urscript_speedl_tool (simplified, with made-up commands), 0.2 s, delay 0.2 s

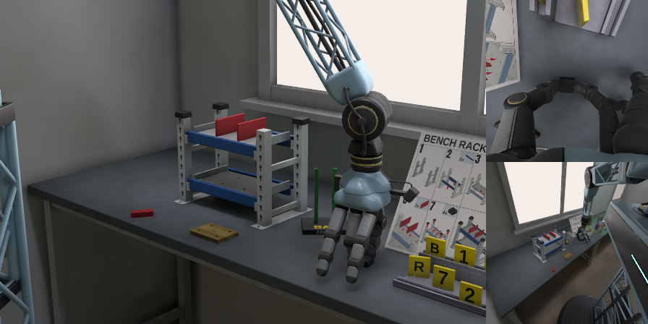R 229 582 1384, 1 100 2, -56 2 -83, 23, tips 0 -25 175, 30 115 164, 0 21 176, -30 115 165. Camera 604, 0 27 96, 100 1 0

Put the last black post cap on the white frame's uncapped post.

speedl(in_tool([-0.003, -0.002, -0.043, 0.00, 0.00, 0.00]), a=5)
rq_move(241)
set_thumb([0.000, -0.009, 0.005])
set_index([0.000, -0.022, 0.014])
set_middle([0.000, 0.012, 0.007])
set_ring([0.000, -0.019, 0.013])
